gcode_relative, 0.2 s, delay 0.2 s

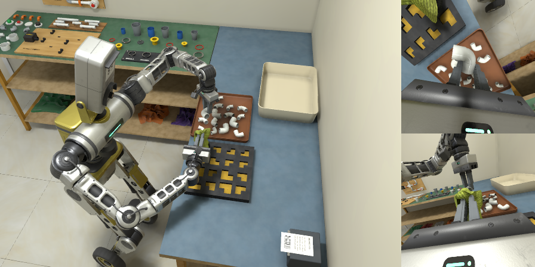R 383 215 174, -26 96 9, 96 26 0, 6. L 331 393 161, 1 -2 -100, -86 52 -2, 26. Base. Camera 855 -704 1292, -31 61 -73, 90 44 -2

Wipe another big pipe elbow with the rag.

T1 G91 G1 X-0.1 Y0.5 Z-1.1 A0.4 B-0.1 C-0.2 S4.4
T2 G91 G1 X-23.6 Y45.5 Z-18.3 A0.6 B0.4 C2.2 S0.5
